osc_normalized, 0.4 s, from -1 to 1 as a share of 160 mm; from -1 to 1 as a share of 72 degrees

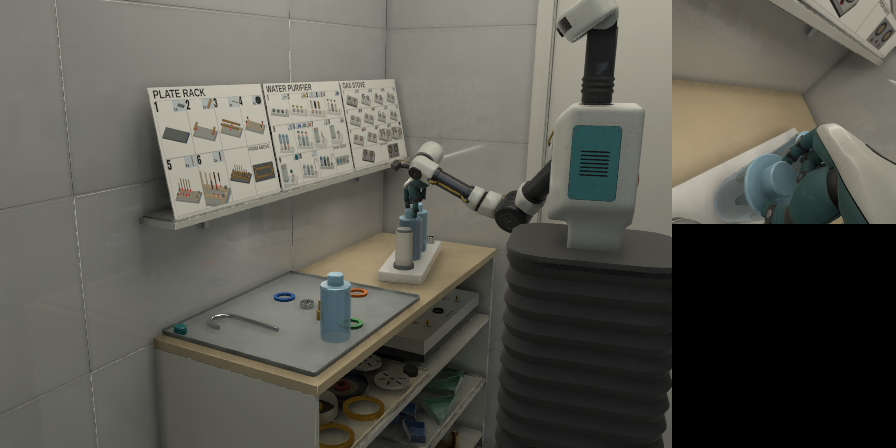R 512 -503 196, -1 -1 -100, 56 -83 0, 27, tips 17 18 124, 15 77 126, 7 44 68, -10 42 60, -22 40 55. Base. Camera 15 1504 654, 34 -91 -24, -94 -35 0

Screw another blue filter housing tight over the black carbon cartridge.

[-0.002, 0.002, -0.001, 0.003, -0.001, 0.632, 0.48, 0.000, 0.000, 0.000, 0.004, -0.008, -0.006, 0.000, 0.000, 0.000, 0.000, 0.000, 0.000, 0.000, 0.000, 0.000, 0.000, 0.000, 0.000]
